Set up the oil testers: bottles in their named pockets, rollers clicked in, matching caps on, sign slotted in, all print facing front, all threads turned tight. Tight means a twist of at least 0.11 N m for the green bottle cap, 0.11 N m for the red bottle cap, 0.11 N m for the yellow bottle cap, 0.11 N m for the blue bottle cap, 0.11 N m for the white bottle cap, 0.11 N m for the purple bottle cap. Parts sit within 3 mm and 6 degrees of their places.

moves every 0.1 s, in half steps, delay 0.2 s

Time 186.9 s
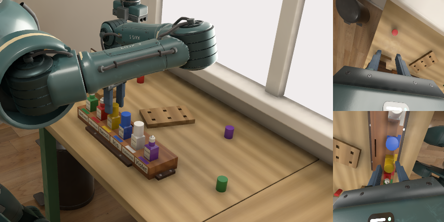C530 R474652519501600501448501415038e518581459 L477638604499600501578501438040e403580595

R568484508500396500500
R572502510500390500500
R574510511500388500500
R570516509500388500500
R573520508500386500500
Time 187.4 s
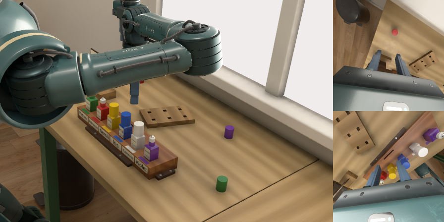C530 R489645521500600500521500402044e521582452 L477638604499600501578501438040e403580595

R573522508501388498500e504516491
R572522510501390498500
R572520510503388499500
R572520510500386500500
R573520508500388500500
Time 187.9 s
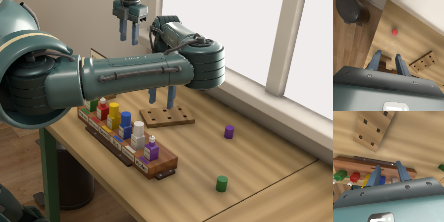C530 R507650523500600500593500463044e522588449 L477639604499600501578501438040e403580595

R570520509500388500500
R570520509500388500500
R572520510501388498500
R572520510503388499500
R572520510502388501500
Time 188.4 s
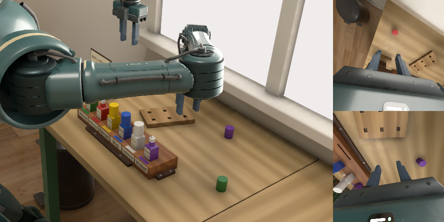C530 R526655525500600500581500558044e522593450 L477638604499600501578501438040e403580595

R572520510500388500500
R572520510501388498500
R570520509501390498500
R567518507501396498500
R554520506501416498500
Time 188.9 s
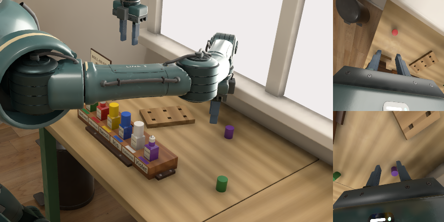C530 R545661528500600500496500600044e521598456 L477639604499600501578501438040e403580595

R537520505501442498500
R518514504498470499500
hold
hold
hold
